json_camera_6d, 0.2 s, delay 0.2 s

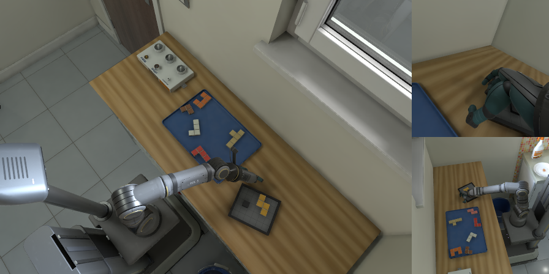R 185 147 1083, 24 -3 97, 84 50 -20, 34, tips 13 7 93, 13 71 94, 5 36 62. Base. Camera 1119, 0 -37 -93
{"arm": {"position": [0.185, 0.147, 1.083], "rotation": [0.480, -0.865, -0.146, 0.843, 0.501, -0.197], "gripper": 0.034, "thumb": [0.013, 0.007, 0.093], "index": [0.013, 0.071, 0.094], "middle": [0.005, 0.036, 0.062]}, "base": [0.000, 0.000, 0.000]}

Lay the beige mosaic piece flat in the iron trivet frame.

{"arm": {"position": [0.144, 0.050, 1.121], "rotation": [0.555, -0.817, -0.155, 0.784, 0.576, -0.232], "gripper": 0.035, "thumb": [0.013, 0.007, 0.093], "index": [0.013, 0.072, 0.094], "middle": [0.005, 0.036, 0.063]}, "base": [0.000, 0.000, 0.000]}
